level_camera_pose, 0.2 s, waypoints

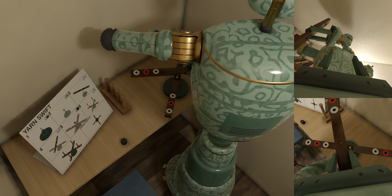R 220 1057 975, -59 80 4, -9 -11 99, 36. L 124 919 1010, 96 -4 -27, 4 -96 26, 62. Base. Camera 1261, 0 80 60, 100 0 0
R555764494441580504491489599036 L531730502596496473504404526062 B500500500

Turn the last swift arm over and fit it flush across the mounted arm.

R553770493442581508505494600025 L531730502596496473503404526062
